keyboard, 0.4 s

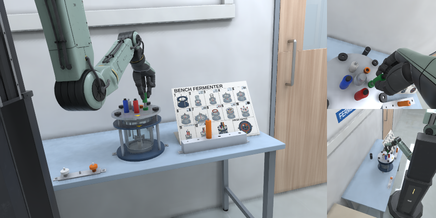R -102 167 951, 0 100 1, 31 -1 95, 12, tips 20 41 148, 31 72 150, 8 71 150, -13 52 67. Base. Camera 439, -2 24 97, 100 8 0

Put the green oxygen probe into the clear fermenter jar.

> f23 x12
